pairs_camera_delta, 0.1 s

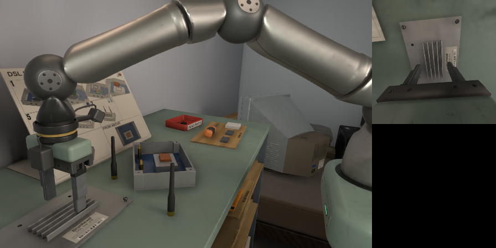R -229 139 471, -4 96 28, 91 15 -39, 68. Base. Camera 322, 4 -96 -28

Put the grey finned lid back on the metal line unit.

position x=+0 y=+6 z=+2
